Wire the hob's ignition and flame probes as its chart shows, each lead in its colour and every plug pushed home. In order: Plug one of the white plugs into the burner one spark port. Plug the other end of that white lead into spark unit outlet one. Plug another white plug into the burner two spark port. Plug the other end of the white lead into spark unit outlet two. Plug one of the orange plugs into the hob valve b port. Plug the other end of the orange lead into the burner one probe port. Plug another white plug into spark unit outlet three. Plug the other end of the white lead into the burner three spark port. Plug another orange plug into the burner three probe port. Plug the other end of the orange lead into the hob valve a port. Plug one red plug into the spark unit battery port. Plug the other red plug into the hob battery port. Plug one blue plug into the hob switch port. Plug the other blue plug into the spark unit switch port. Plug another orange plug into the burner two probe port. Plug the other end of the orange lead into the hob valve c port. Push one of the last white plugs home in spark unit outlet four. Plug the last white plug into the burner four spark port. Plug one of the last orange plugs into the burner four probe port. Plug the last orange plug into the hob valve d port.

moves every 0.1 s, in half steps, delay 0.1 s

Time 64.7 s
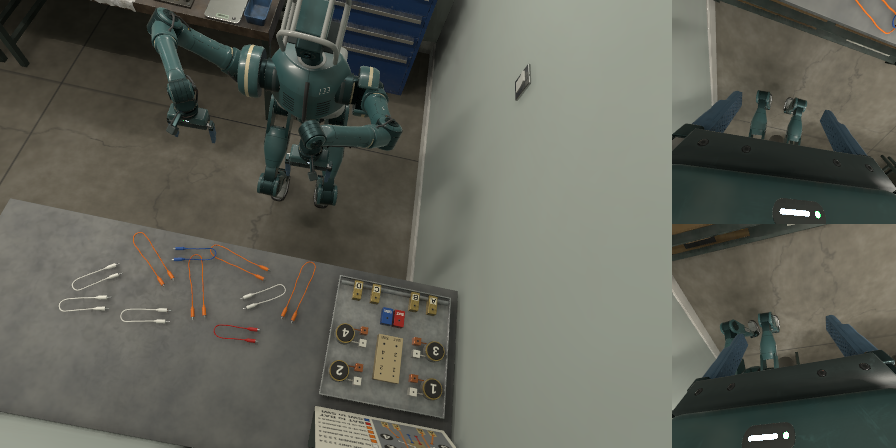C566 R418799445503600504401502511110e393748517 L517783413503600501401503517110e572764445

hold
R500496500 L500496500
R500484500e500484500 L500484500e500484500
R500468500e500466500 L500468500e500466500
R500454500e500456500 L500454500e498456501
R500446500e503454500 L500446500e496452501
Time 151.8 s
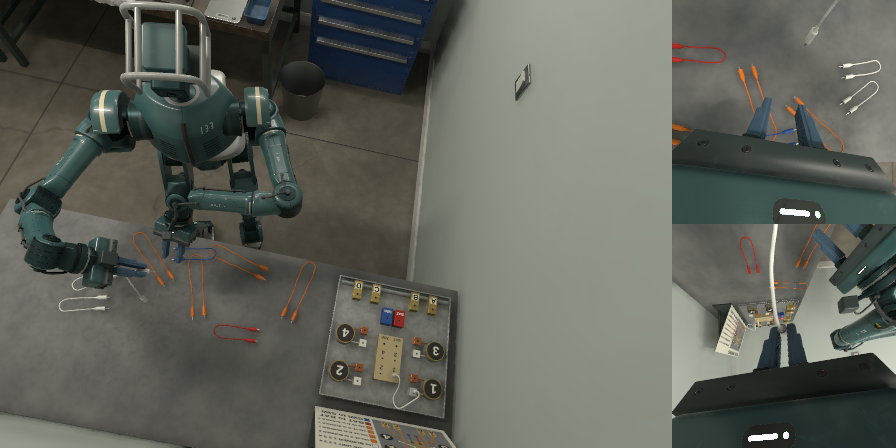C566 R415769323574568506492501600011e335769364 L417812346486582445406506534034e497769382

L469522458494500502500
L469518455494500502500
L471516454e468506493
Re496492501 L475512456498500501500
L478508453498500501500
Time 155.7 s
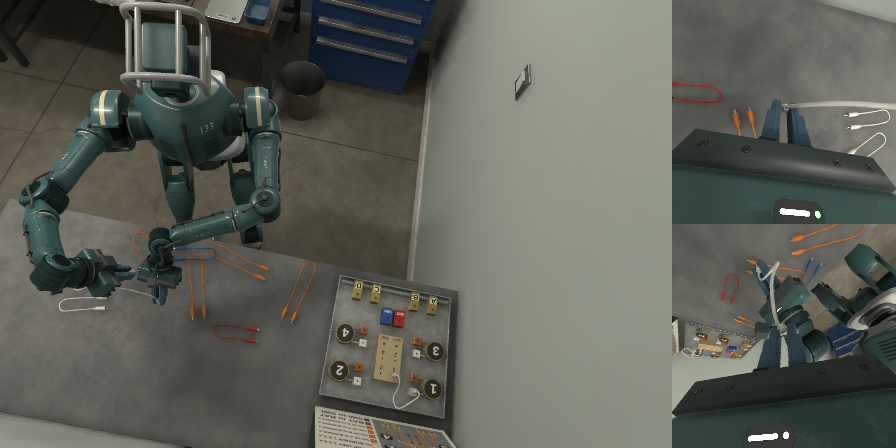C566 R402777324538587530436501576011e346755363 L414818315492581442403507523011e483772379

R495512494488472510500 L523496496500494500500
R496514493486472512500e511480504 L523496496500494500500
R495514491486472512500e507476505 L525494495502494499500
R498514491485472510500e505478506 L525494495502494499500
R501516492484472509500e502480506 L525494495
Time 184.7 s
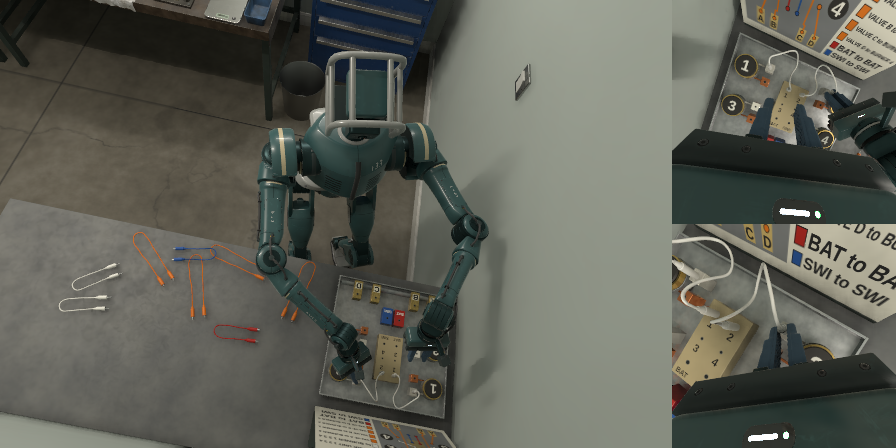C566 R565847262532584457418502443010e490785341 L602799280504593464400505503030e632765365

R500516500
R500518500
R500520500
R500520500
R500518500
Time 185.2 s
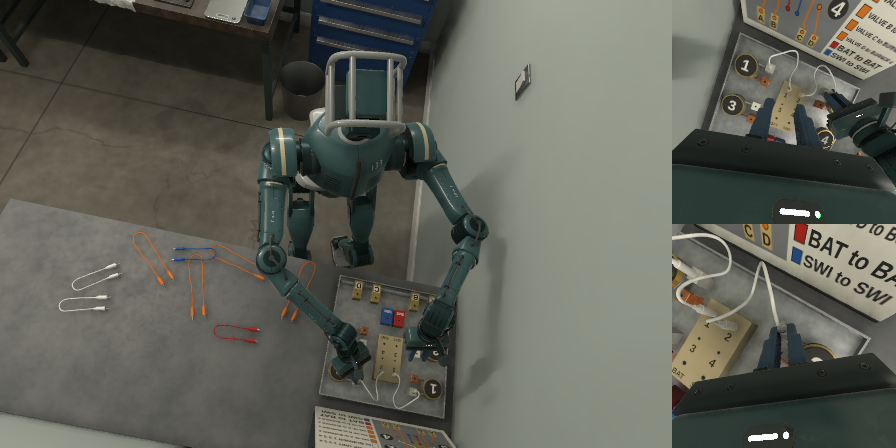C566 R565848262533584456418502443010e490786341 L602799281504593463400505503030e632765365

R500518500
R500522500
R500524500
hold
R500526500
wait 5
R500522500
R500520500
R500518500
hold
hold
hold
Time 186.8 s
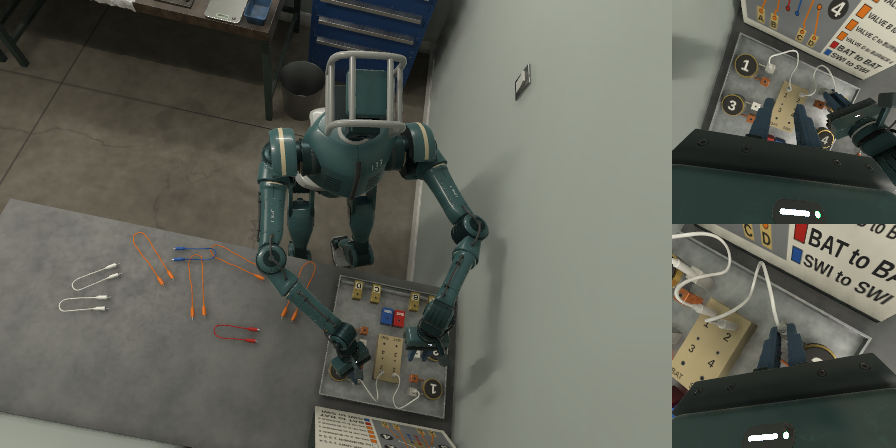C566 R565849262533583456418502443010e490787341 L602799281504593463400505503030e632765365

hold
hold
hold
R500512500
R500506500
R500504500
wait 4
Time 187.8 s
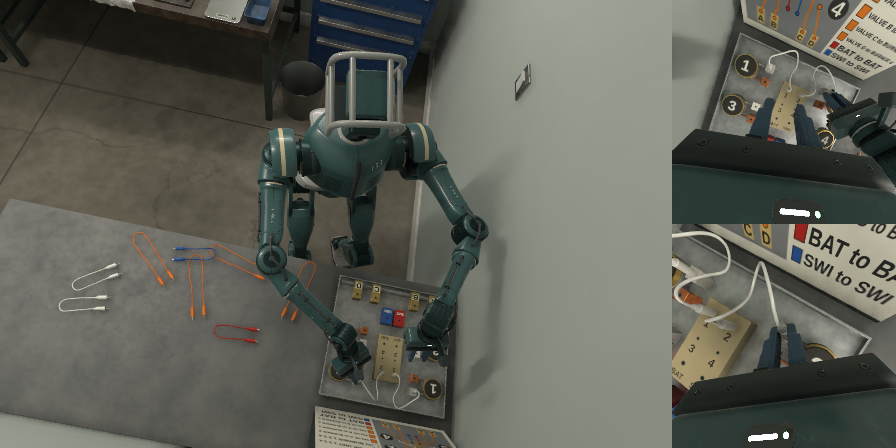C566 R565849262532584456418502443010e490786341 L602799280504593464400505503030e632765365

hold
hold
R500502500
R500498500
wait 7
R500498500500500500515
hold
hold
R498502501
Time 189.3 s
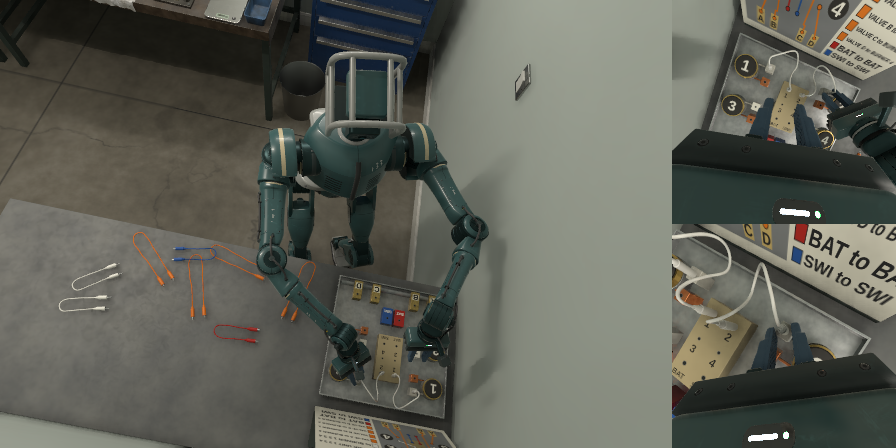C566 R565848262532584457418502443025e490786341 L602799280504593464400505503030e632765365

hold
hold
hold
R497492505
R492480512
R484466519
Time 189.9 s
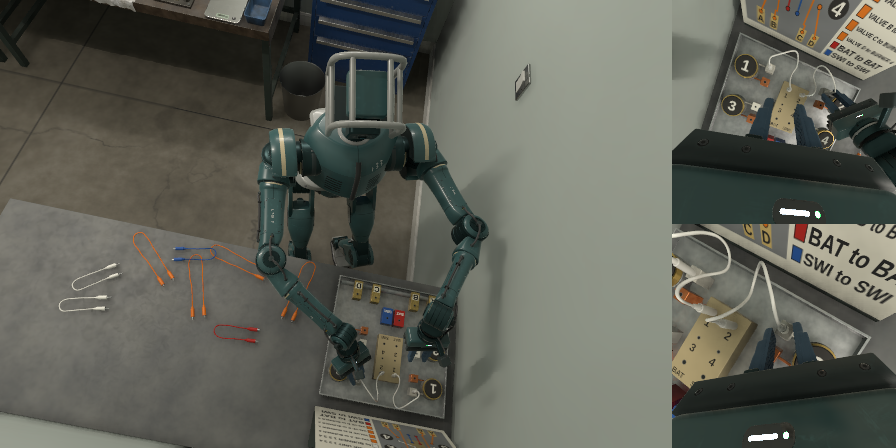C566 R564848263532584457418502443025e489786341 L602799280504593464400505503030e632765365

R481454527
R472446535504496502500
R464440541507492505500
R463442545511484506500
R464448544515478511500
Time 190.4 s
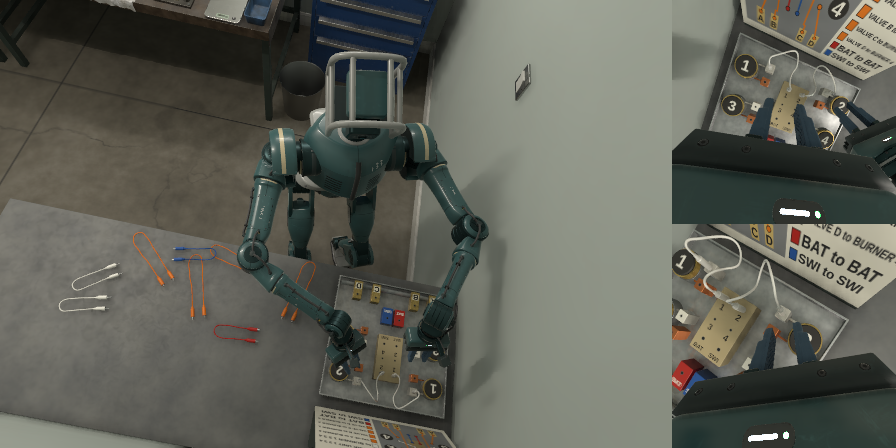C566 R557835271532586459419502441025e476779341 L602799280504593464400505503030e632765365

R467456539517476514500
R472462535516476515500
R474468531516474515500
R477470528516474515500e502472499 Le499500498
R477476525514474517500 Le500492500
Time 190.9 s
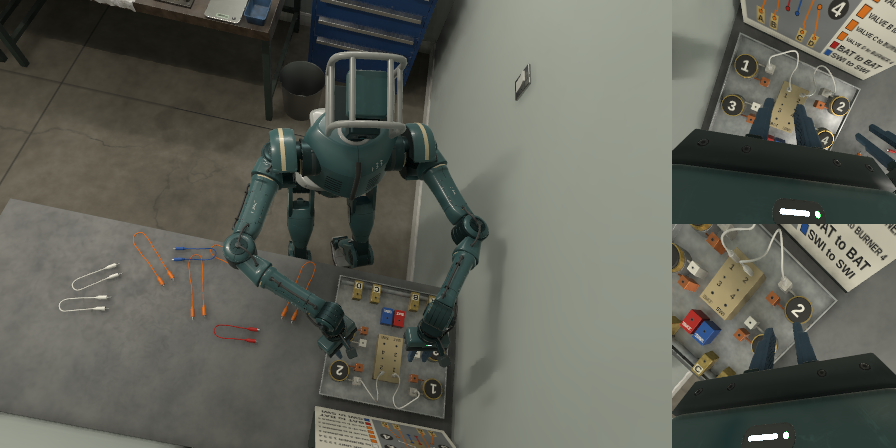C566 R549824282528594478434502425025e469772342 L602799280504593464400505503030e632765365

R476478524513476518504
R476480524513476518500
R477484522510474518500
R476488521510474518497
R473488521509476519500
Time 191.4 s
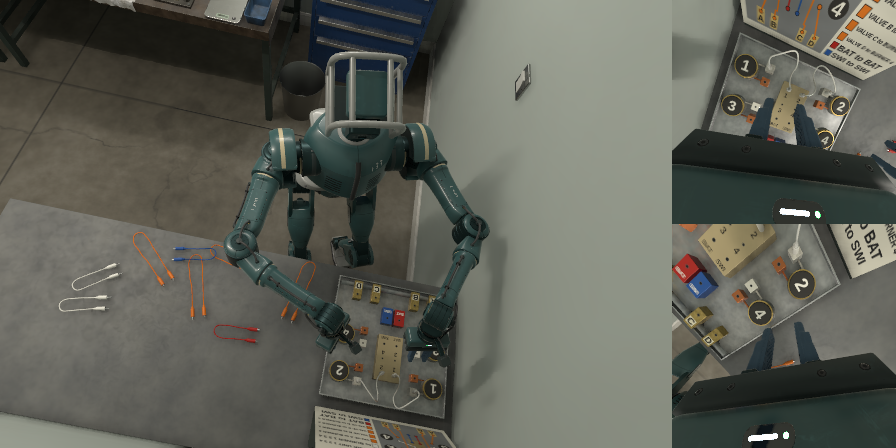C566 R542818290515599495453502412029e471766342 L602799280504593464400505503030e632764365

R474492522509476519500
R474496522507474520500
R473500521506474519500
R473502521503474519500
R473502521503474519500
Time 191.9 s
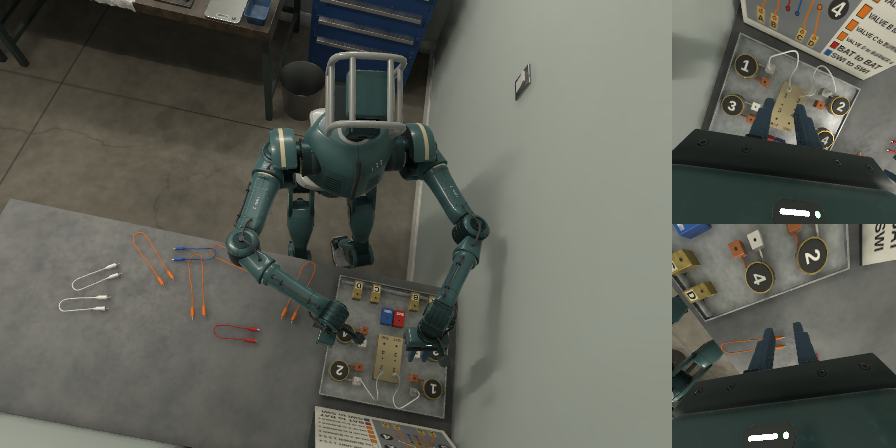C566 R535817297497600503476503403026e472763342 L602799280504593464400505503030e632764365

R473504521503474519500e497486503
R472506519503474519500
R473504518500474518500
R475506517500474518500
R476508515500474518500
